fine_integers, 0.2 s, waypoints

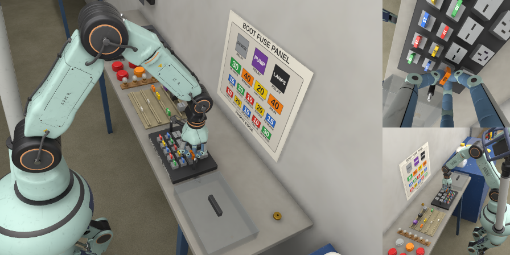R 438 -59 940, 1 0 -100, 100 -2 1, 2, tips 0 -12 145, 5 6 144, -5 6 145. Base. Camera 61 -675 1753, 37 63 -69, 89 -44 7
43815,-5863,93993,22418,21920,98,244,0,-1168,14531,491,642,14410,-456,645,14473,0,0,0

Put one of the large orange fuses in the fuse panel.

43906,-5822,92893,22428,21923,101,4322,0,2143,12007,-2886,-1699,10630,3011,-1704,10500,2,1,0
